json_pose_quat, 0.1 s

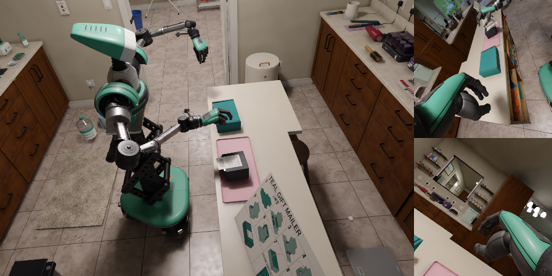R 529 -212 1079, 76 12 -63, 63 10 77, 25, tips 15 27 124, 24 67 126, 6 67 125, -10 41 64, -22 40 58. L 418 346 1119, 1 0 -100, -47 88 0, 15, tips 15 -32 125, 23 -62 126, 6 -62 125, -10 -40 66, -21 -39 60. Base. Camera 449 -1315 2007, -2 73 -68, 100 -5 -8
{"right": {"position": [0.529, -0.212, 1.079], "rotation": [0.278, 0.587, 0.687, 0.325], "gripper": 0.025, "thumb": [0.015, 0.027, 0.124], "index": [0.024, 0.067, 0.126], "middle": [0.006, 0.067, 0.125], "ring": [-0.010, 0.041, 0.064], "little": [-0.022, 0.040, 0.058]}, "left": {"position": [0.418, 0.346, 1.119], "rotation": [0.003, -0.243, 0.970, -0.001], "gripper": 0.015, "thumb": [0.015, -0.032, 0.125], "index": [0.023, -0.062, 0.126], "middle": [0.006, -0.062, 0.125], "ring": [-0.010, -0.040, 0.066], "little": [-0.021, -0.039, 0.060]}, "base": [0.000, 0.000, 0.000]}

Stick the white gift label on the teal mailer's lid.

{"right": {"position": [0.502, -0.256, 1.061], "rotation": [0.292, 0.587, 0.676, 0.336], "gripper": 0.031, "thumb": [0.015, 0.024, 0.124], "index": [0.024, 0.070, 0.125], "middle": [0.006, 0.070, 0.125], "ring": [-0.010, 0.041, 0.065], "little": [-0.022, 0.040, 0.059]}, "left": {"position": [0.419, 0.347, 1.119]}}
